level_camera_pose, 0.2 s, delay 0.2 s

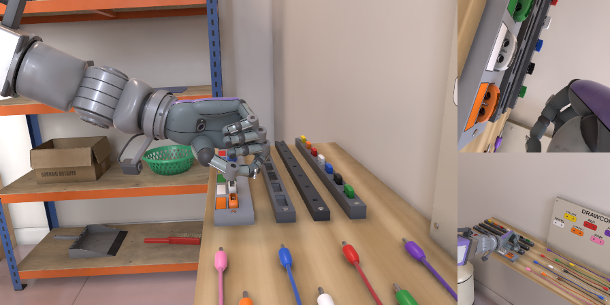R 30 145 408, 56 41 -72, 80 -4 60, 0, tips 18 40 104, 20 53 103, 7 34 78, -8 30 71, -17 31 63. Base. Camera 212, -1 28 96, 100 5 0
R507536352556541428580496560000t500500500i500500500m500500500r500500500l500500500 B500500500

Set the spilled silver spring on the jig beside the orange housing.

R504538353566525429573504568000t501503499i500498498r500500499l501500501
